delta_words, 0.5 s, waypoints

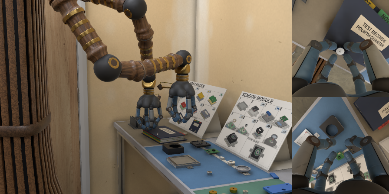R 169 366 1644, -1 100 1, 90 0 43, 40, tips 0 -30 179, 30 0 179, 0 29 178, -30 0 179. L 17 468 1896, 0 100 -1, 98 0 22, 35, tips 0 27 179, 27 0 179, 0 -27 179, -27 0 179. Base. Camera 525, 0 16 99, 100 0 0

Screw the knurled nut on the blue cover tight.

R near 1 open 1t500500500i500500500m500500500r500500500 L down 4 near 1 ccw 44 open 1t500500500i500500500m500499501r500500500 B500500500
